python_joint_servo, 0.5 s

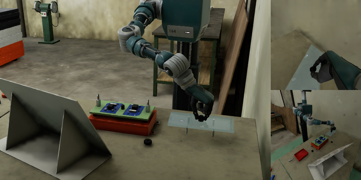R joints 75 -6 -88 56 101 -57 -48, 518 263 84, 1 -1 -100, -20 98 -1, 6, tips 16 31 124, 17 60 126, 6 44 65, -10 41 58, -21 38 54. Torso joints 728. Base. Camera 1604 543 624, -83 -43 -37, -46 89 0
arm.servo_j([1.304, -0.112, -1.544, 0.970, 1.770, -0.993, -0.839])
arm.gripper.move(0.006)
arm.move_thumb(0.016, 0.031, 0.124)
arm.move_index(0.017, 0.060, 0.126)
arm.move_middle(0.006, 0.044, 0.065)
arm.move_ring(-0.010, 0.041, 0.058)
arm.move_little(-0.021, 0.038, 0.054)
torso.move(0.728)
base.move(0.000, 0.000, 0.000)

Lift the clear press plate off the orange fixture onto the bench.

arm.servo_j([1.259, -0.125, -1.559, 0.925, 1.764, -0.965, -0.887])
arm.gripper.move(0.000)
arm.move_thumb(0.017, 0.044, 0.120)
arm.move_index(0.018, 0.046, 0.121)
arm.move_ring(-0.010, 0.041, 0.057)
arm.move_little(-0.021, 0.038, 0.055)
